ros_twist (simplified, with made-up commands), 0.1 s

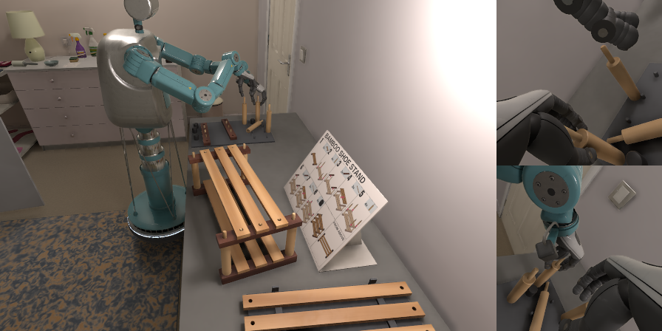R 560 -63 231, 0 0 -100, 92 39 0, 39, tips 15 20 124, 21 74 125, 4 74 125. L 648 37 130, 0 0 -100, -94 35 0, 22, tips 15 -28 124, 21 -66 125, 4 -63 125. Base. Camera 250 -1546 767, 18 81 -55, 98 -21 0

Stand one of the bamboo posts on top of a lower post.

right_twist: {linear: {x: 0.000, y: 0.000, z: 0.000}, angular: {x: 0.00, y: 0.00, z: 0.00}}
right_gripper: {position: 0.040}
right_thumb: {thumb_x: 0.000, thumb_y: 0.000, thumb_z: 0.000}
right_index: {index_x: 0.000, index_y: 0.000, index_z: 0.000}
right_middle: {middle_x: 0.000, middle_y: 0.000, middle_z: 0.000}
left_twist: {linear: {x: 0.000, y: 0.000, z: 0.000}, angular: {x: 0.00, y: 0.00, z: 0.00}}
left_gripper: {position: 0.006}
left_thumb: {thumb_x: 0.000, thumb_y: 0.037, thumb_z: 0.002}
left_index: {index_x: 0.000, index_y: -0.044, index_z: 0.001}
left_middle: {middle_x: 0.000, middle_y: 0.013, middle_z: 0.001}
cmd_vel: {linear: {x: 0.000, y: 0.000}, angular: {z: 0.00}}
